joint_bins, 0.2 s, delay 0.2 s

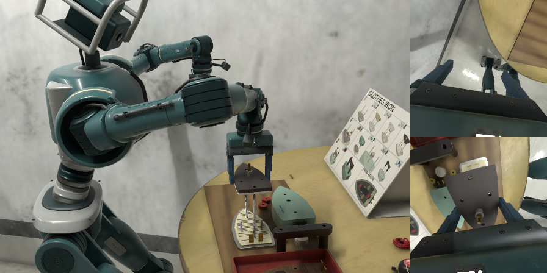R joints 115 38 -116 112 105 -74 157, 414 -146 942, 0 0 -100, -100 -1 0, 84. L joints 95 73 -77 126 -78 104 -126, 341 297 1009, 0 1 -100, 0 -100 -1, 110. Torso joints 352. Base. Camera 203 -1235 1467, 9 93 -35, 99 -10 -4

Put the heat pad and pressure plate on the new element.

126 128 127 128 126 130 129 172 128 128 128 128 128 128 128 255 128 128 128 128
